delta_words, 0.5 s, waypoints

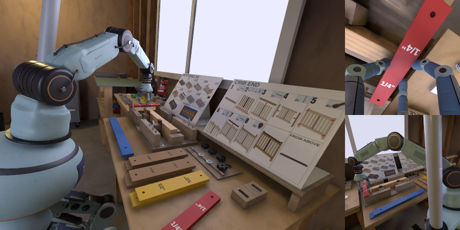R -175 255 1106, 0 100 -1, -45 1 89, 43, tips 0 -34 147, 23 14 146, -23 15 146. Base. Camera 340, 2 28 96, 100 -8 0

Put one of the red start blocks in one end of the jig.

R down 6 close 3t500501500i500500501m501500500
